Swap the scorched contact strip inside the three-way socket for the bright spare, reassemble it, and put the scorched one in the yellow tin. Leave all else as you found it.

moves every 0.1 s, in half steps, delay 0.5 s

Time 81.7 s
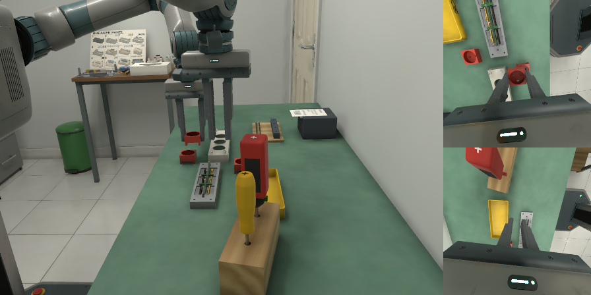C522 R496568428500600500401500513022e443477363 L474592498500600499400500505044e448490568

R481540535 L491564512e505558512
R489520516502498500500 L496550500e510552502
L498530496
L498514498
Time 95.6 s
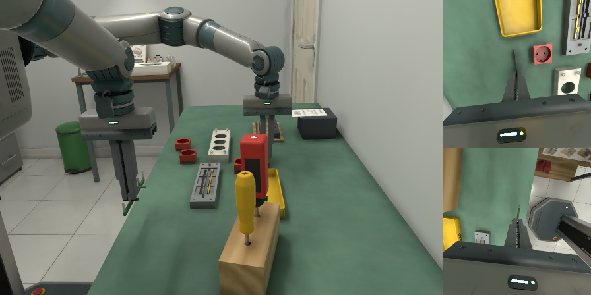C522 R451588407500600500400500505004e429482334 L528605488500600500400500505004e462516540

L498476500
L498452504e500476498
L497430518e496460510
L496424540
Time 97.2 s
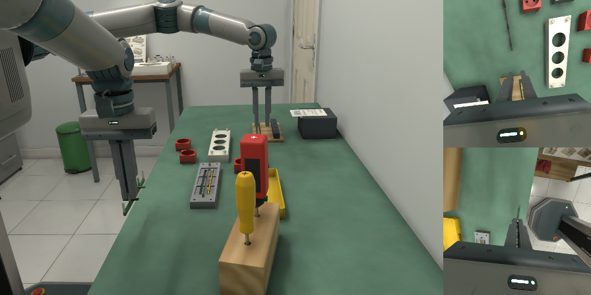C522 R451588407500600500400500505004e429482334 L527592525500600500400500505022e454508564

L498498540
hold
hold
hold
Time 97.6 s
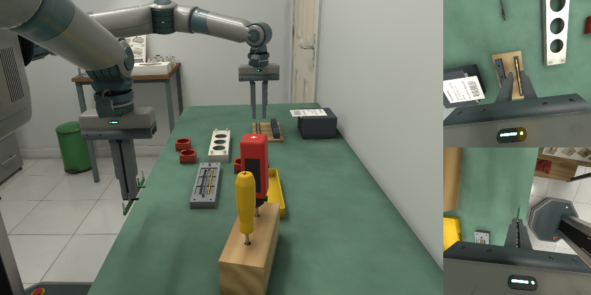C522 R451588407500600500400500505004e429482334 L527592546500600499400500505022e448509575

hold
hold
hold
L496496498
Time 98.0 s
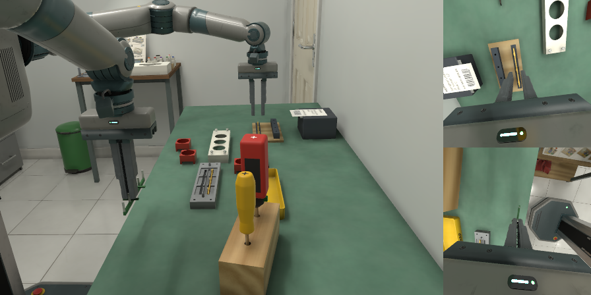C522 R451588407500600500400500505004e429482334 L527593553500600499400500506022e446510578

hold
hold
hold
L498498498
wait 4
L498514498
L500532496500498500500
L500546498
L500548498
L498542498
L498532498
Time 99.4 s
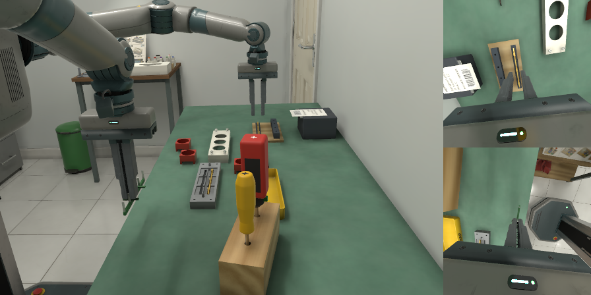C522 R451588407500600500400500505004e429482334 L527592553500600500400500505022e446509578

L498518500
hold
hold
hold
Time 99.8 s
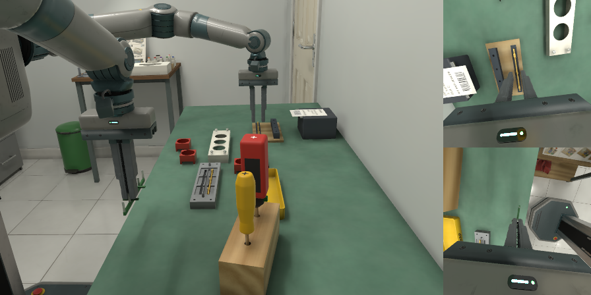C522 R451588407500600500400500505004e429482334 L527599553500600500400500505022e447513577

L498498498500500500478
hold
hold
hold
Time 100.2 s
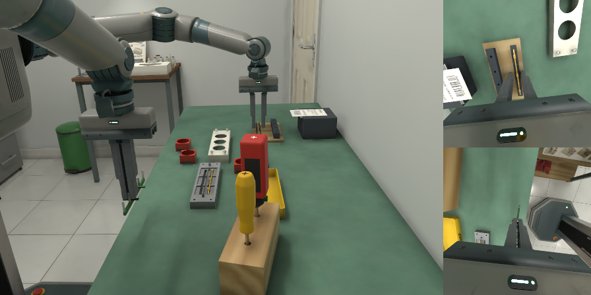C522 R451588407500600500400500505004e429482334 L527604553500600500400500505022e447516577

L496490500
L496476500
L496456498e502478496
L496436496e500466496
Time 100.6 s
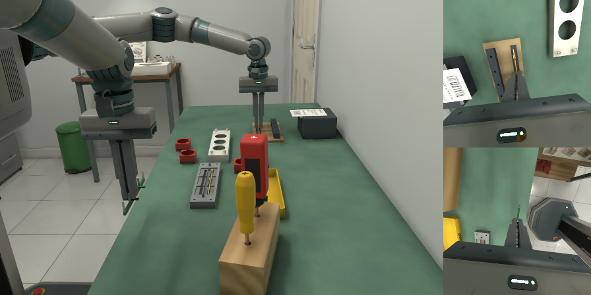C522 R451588407500600500400500505004e429482334 L527604552500600500400500505004e447516577

L489430476
L474442447
L458462414
L447480394
L441492382e511482480
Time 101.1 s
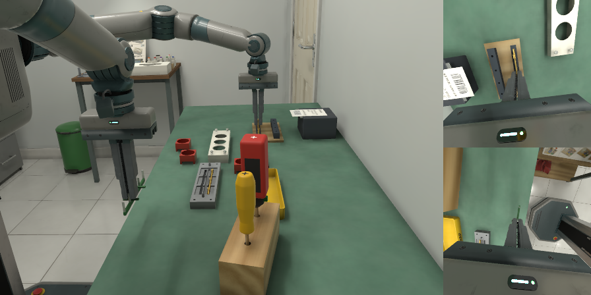C522 R451588407500600500400500505004e429482334 L527600552500600500400500505004e447514577

L441496378e515480471
L441498376
L439500377
L439498377
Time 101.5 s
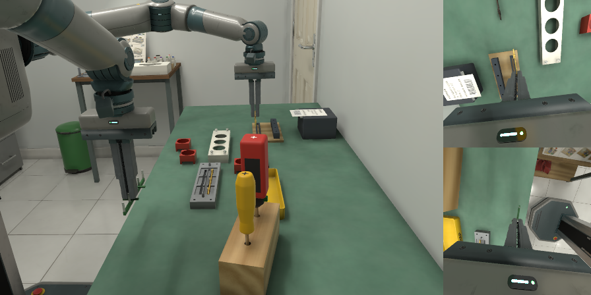C522 R451588407500600500400500505004e429482334 L521591540500600500400500505004e446507578

L441498376e526488447
L441498376
L441498378
L439498379
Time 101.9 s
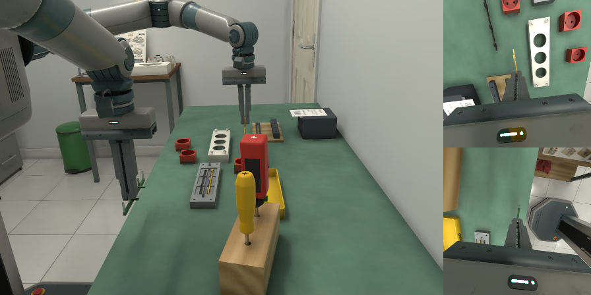C522 R451588407500600500400500505004e429482334 L513591522500600500400500505004e447504575

L439498379
L441500378e528492417
L441498378
L443500380
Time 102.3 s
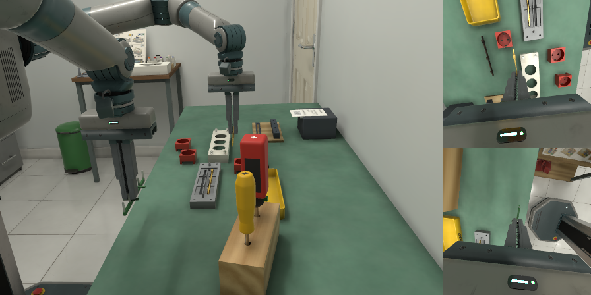C522 R451588407500600500400500505004e429482334 L503591500500600500400500505004e452502566

L445504386
L456510402
L469518425
L482518453e510514452
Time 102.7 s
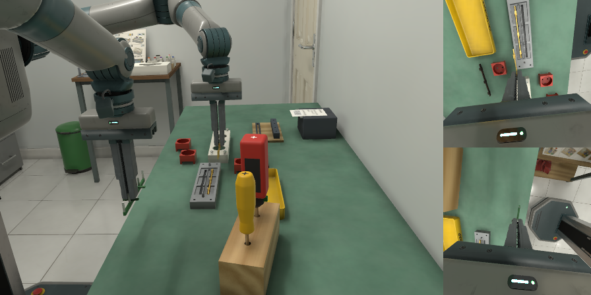C522 R451588407500600500400500505004e429482334 L493591478500600500400500504004e457500554

L491512476e505508474
hold
hold
hold
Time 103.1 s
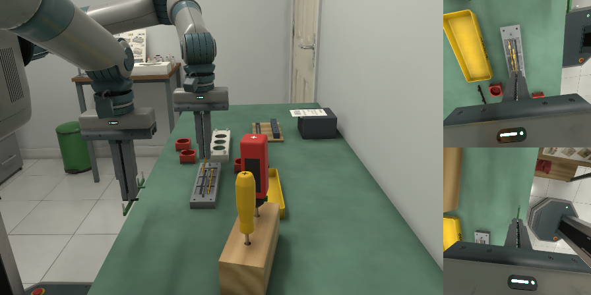C522 R451588407500600500400500505004e429482334 L485592458500600500400500505004e461500536

hold
hold
L498498504
hold
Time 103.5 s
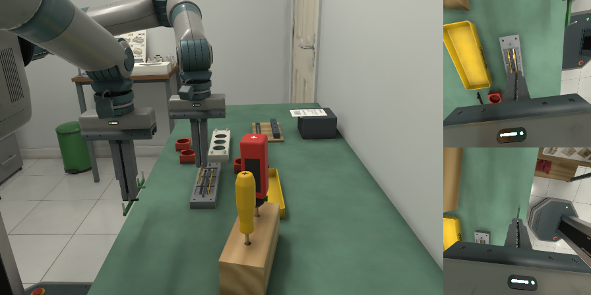C522 R451588407500600500400500505004e429482334 L484594454500600500400500505004e462501533

L498500504
hold
hold
L498498502
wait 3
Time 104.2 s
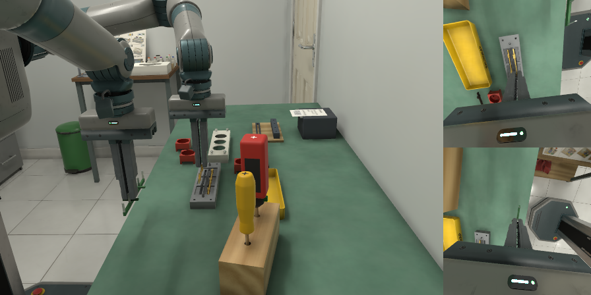C522 R451588407500600500400500505004e429482334 L484594455500600500400500505004e462501533

hold
L498514502
L498530502
L498538502500502500500
L498534502
L498524502
L498518502
L498516502
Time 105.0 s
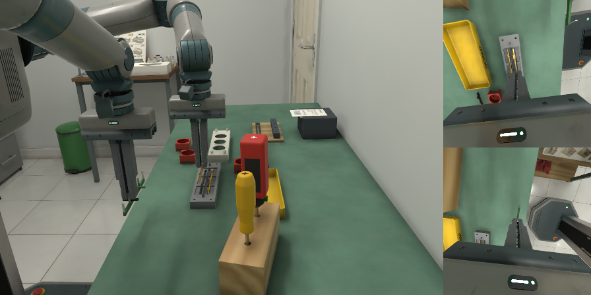C522 R451588407500600500400500505004e429482334 L484596455500600500400500505004e462503533

L498516502
hold
hold
L498500500
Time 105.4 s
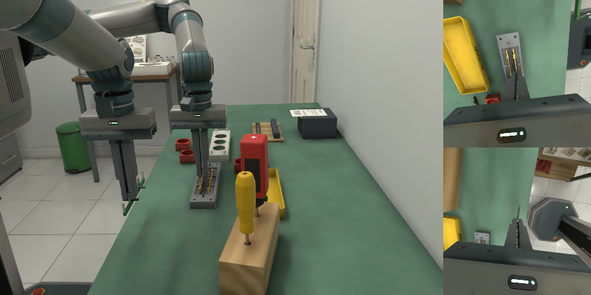C522 R451588407500600500400500505004e429482334 L484602455500600500400500505004e463506533

hold
hold
L498500502500500500510
L498500502500500500506
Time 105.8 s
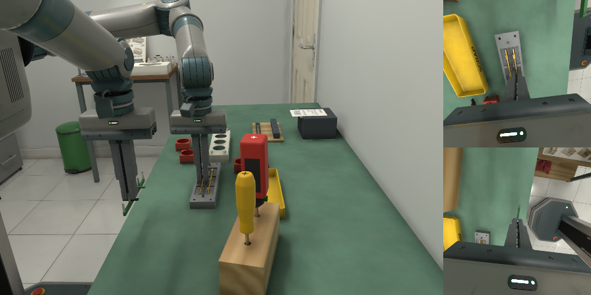C522 R451588407500600500400500505004e429482334 L484604455500600500400500505004e463507533

hold
hold
L498484502
L498462502
L495442514e493462516
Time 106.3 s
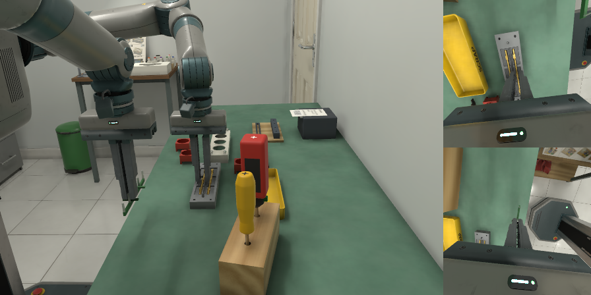C522 R451588407500600500400500505004e429482334 L484604455500600500400500505014e463508532

L488432537
R507498512 L479442569
R519502527 L470464599
R540504550 L465486622500498500540
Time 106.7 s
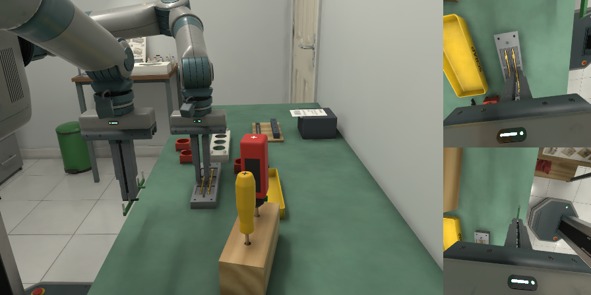C522 R451588407500600500400500505004e429482334 L484603455500600500400500505010e463507532

R559508574 L462496632500498500540e461492622
R572508589 L462500634500500502536e455494618
R578510597 L462498632500500502500e447496618
R580510601 L460500632e439502621
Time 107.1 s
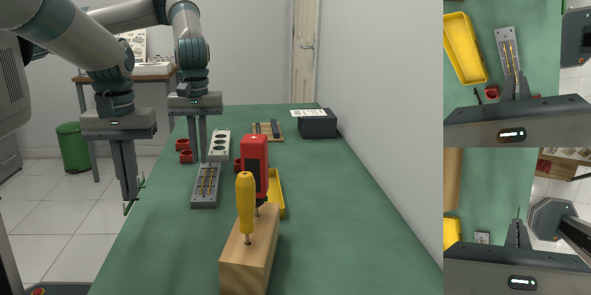C522 R452588407500600500400500505004e429482335 L482593462500600500400500506010e461500539

R582510601 L458498632
R582508599 L459498628
R578510595e544526598 L463498622
R568508581 L468500603
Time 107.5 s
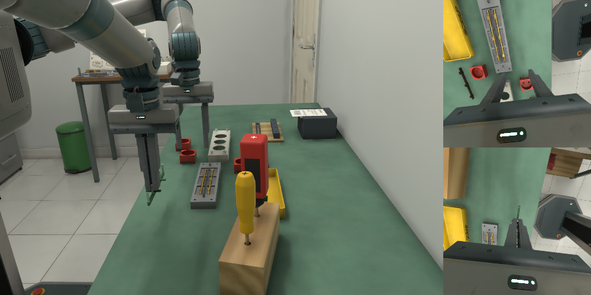C522 R462590420500600500400500505004e438483346 L475592485501600499400501505063e454498560

R553506564 L475498579
R536502541 L482498551
R519502519 L489498526
L494498510
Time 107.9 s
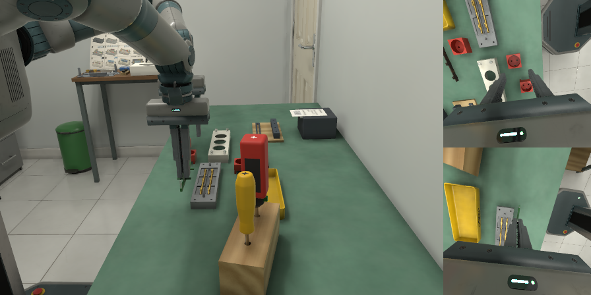C522 R478592440499600500400499505004e450488368 L468592510500600499400500505063e438499586

hold
hold
hold
hold
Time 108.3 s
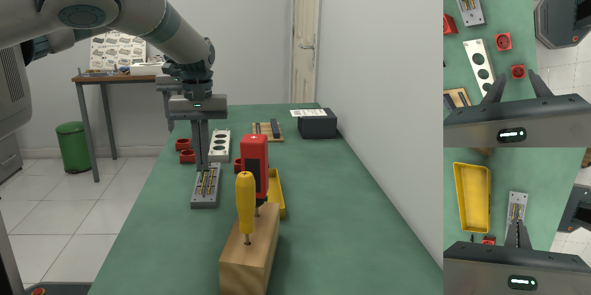C522 R485593449500600500400500505004e453491377 L465593521500600499400500505063e431500595

hold
R498496494 L496498496
hold
L498498496
hold
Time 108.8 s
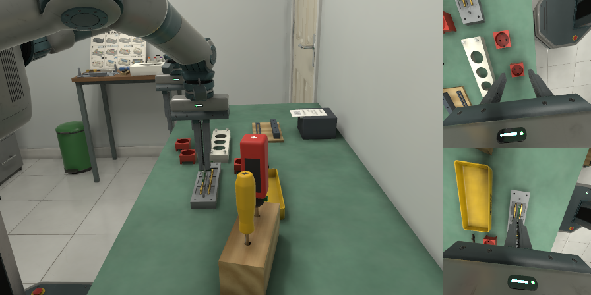C522 R486593449500600500400500505004e453491378 L464593522500600499400500505063e430501596

hold
hold
hold
hold
hold
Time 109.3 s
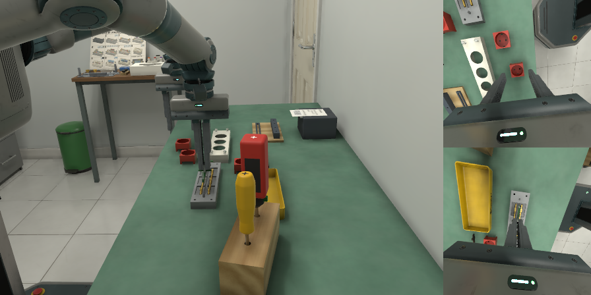C522 R486593449500600500400500505004e453491377 L464593521500600500400500505063e430500596

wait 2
R498514498
R498530498
R498538498
R500536498
R498526498
R498518498
R498514498
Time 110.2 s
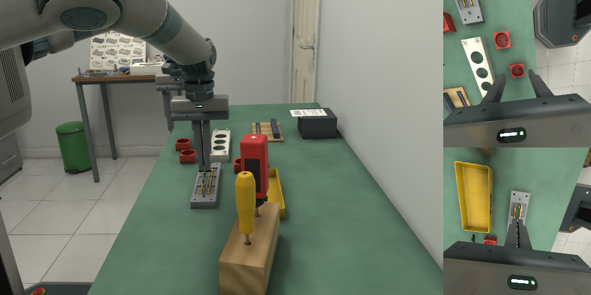C522 R486595448500600500400500505004e453493378 L464593521500600499400500505063e430501595

R498514500
R498510500
hold
hold
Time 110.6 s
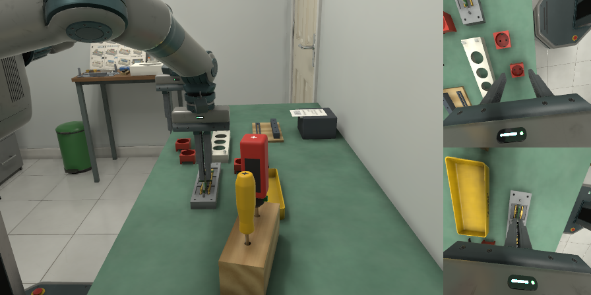C522 R486600448500600500400500505004e454496378 L464593521500600499400500505063e430501595

hold
R498500498500500500519 L496518498e506504496
L496540498502498498500
L496558498
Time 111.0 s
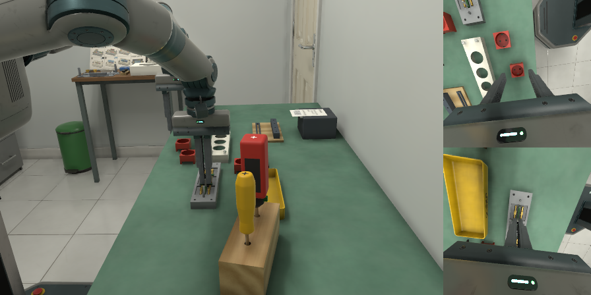C522 R486603449500600500400500505004e455497378 L464593521500600499400500505063e430500595

R498498498 L498562500
L498556500500500500500
R498494498 L500542498
R498474498 L498524498
R500450496 L498510498500500500460
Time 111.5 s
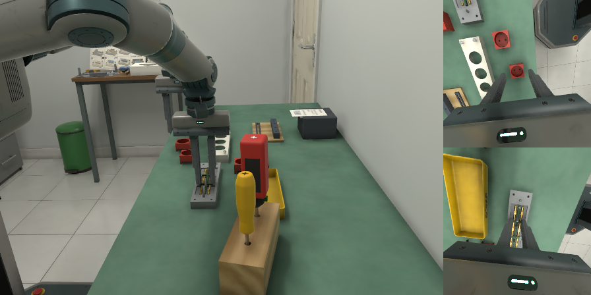C522 R486603449500600500400500505023e455497379 L464596521500600500400500505063e430501595

R505424482 L498502498500500500460
R512408463500502500500e481454469 L498498498500500500460
R523400441500506500500e474450455 L498498498500500498490
R531400427500508500540e470454447 L498498498500500498490
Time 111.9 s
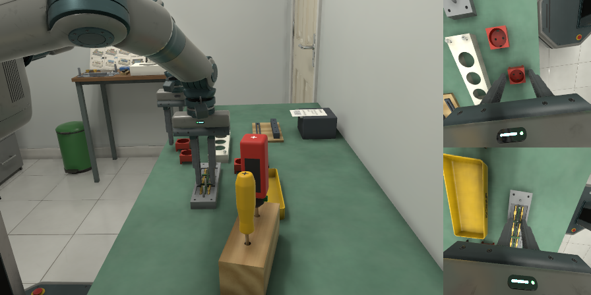C522 R486603448500600500400500505023e455497378 L464606522500600500400500504063e433507594

R534402416500510500540e468458443 L498498498500500500490
R536402414500510502540 L498496498
R538402414500510502532 L498484498
R538402412500508500500 L498468498
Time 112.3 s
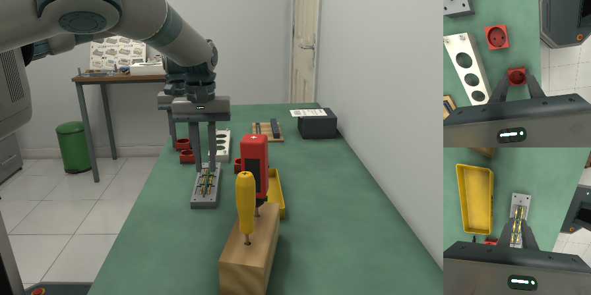C522 R487592446500600500400500505023e453491375 L464607522500600500400500504044e433508594

R536402412500508500500 L498446498e494470500
R536404410500510500500 L500430494e494462498
R538412406500510500500 L509430472e513462477
R542422402500510500500 L522444441e538466450
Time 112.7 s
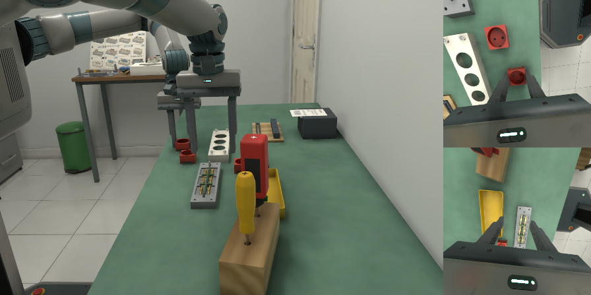C522 R494573431500600500401500511089e445481363 L464607522500600500400500504044e433507594

R546440398498510500500 L536468410e565476419
R546458398498512500500 L545484388e578486399
R538476412498510500500 L549496378e579496389
R527488435500508498500 L549500374e575500381
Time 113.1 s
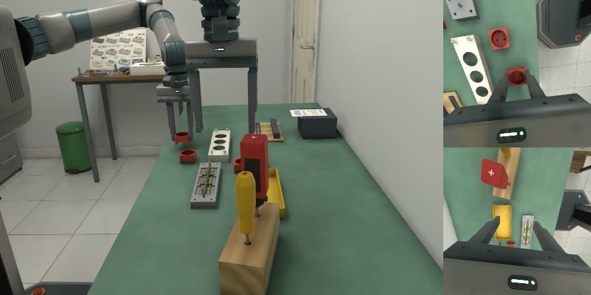C522 R501558418500600501401500516094e441478357 L464600521500600500400500504044e431503594

R514494459 L549502374
R505496480 L547500374498502498500
L547500380
L543500390
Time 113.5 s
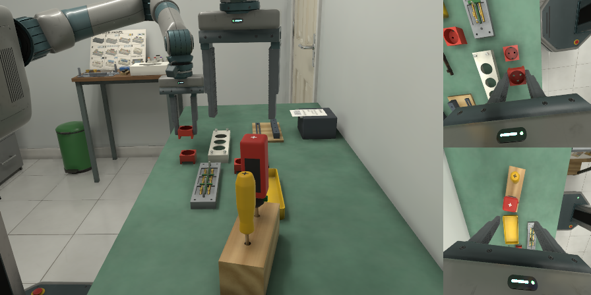C522 R510546399500600501403499523094e438476352 L471593506500600501400500504044e444498578

R498498500498500500500 L536500408e530510411
L525500433
L514498461
L505498484
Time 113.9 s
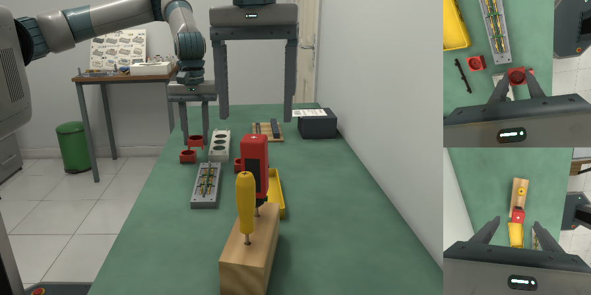C522 R513545392500600501403500526094e437477350 L479593486499600501400499504044e453498562

hold
hold
R498498502
hold
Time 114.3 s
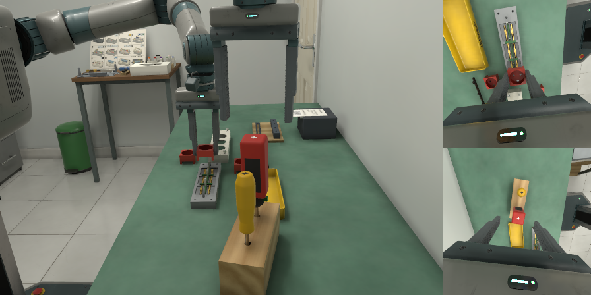C522 R513546392500600500403500526094e437477350 L486593470500600500400500505044e459500546

hold
hold
R496498504 L498498504
hold
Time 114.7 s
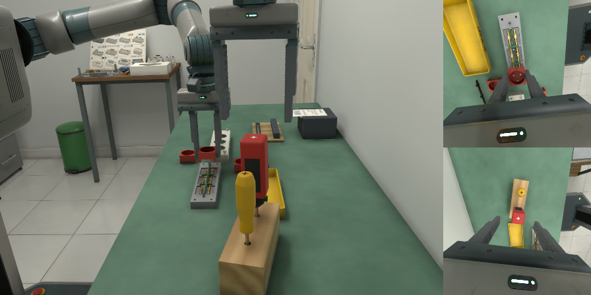C522 R513545392500600500403500526094e437477350 L487593467500600500400500505044e459500544

hold
hold
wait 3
R498498502
hold
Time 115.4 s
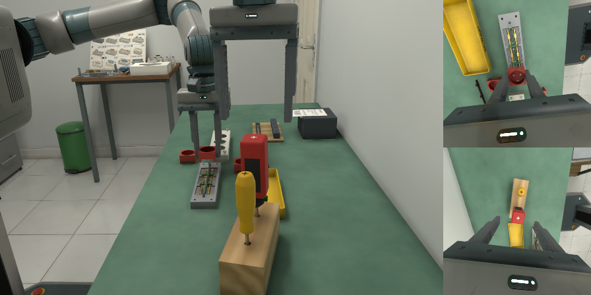C522 R513545392500600500403500526094e437477351 L487593468500600500400500505044e459500544

hold
L498510502504500496500
L498522502508500490500
L498530500509500488500
L498530500509498488500
L498526500
L498524502
L498516502
L498510502
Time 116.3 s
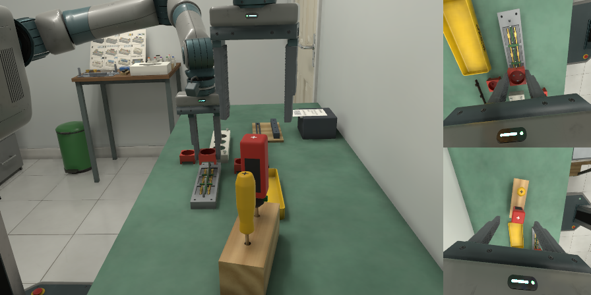C522 R513545392500600500403500526094e438477351 L487596468503600503400503505044e460500543

L496506500
L494504498
L496502498496500504500
L498502498492500508500
